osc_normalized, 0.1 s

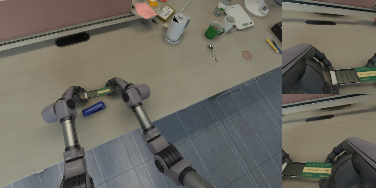R 708 -51 12, 7 66 -75, 97 -21 -10, 19, tips 16 22 124, 22 68 125, 5 45 63, -12 43 56, -28 41 51. L 717 76 13, -4 -67 -74, -99 -5 10, 20, tips 15 -21 124, 22 -67 125, 5 -45 62, -12 -42 56, -28 -40 51. Base. Camera 331 74 929, 30 -28 -91, -37 -91 16

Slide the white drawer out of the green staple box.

[0.000, 0.000, 0.000, 0.000, 0.000, 0.000, 0.91, -0.006, -0.062, 0.012, 0.006, 0.063, 0.019, 0.000, 0.000, 0.000, 0.000, 0.000, 0.000, 0.000, 0.000, 0.000, 0.000, 0.000, 0.000, 0.000, 0.000, 0.000, 0.89, 0.000, 0.044, 0.006, 0.006, -0.038, 0.012, 0.000, 0.000, 0.000, 0.000, 0.000, 0.000, 0.000, 0.000, 0.000, 0.000, 0.000, 0.000]
